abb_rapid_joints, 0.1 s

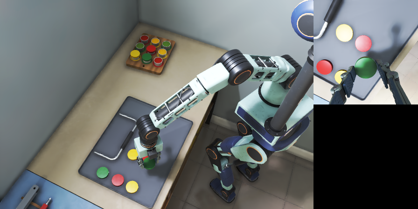R joints -80 53 -4 70 4 57 93, 157 608 884, 0 1 -100, -28 -96 0, 52. Torso joints 358. Base. Camera -281 912 2072, 45 -35 -82, -62 -79 0
MoveAbsJ [-80.4,52.8,-3.9,70.0,3.8,57.0,92.5], vmax, fine, tool0;
g_MoveTo 52.1;
Set_torso [358.5];
Set_base [0.0,0.0,0.0];

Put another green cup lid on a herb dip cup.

MoveAbsJ [-76.2,48.9,-4.0,77.8,3.5,53.5,88.0], vmax, fine, tool0;
g_MoveTo 49.2;
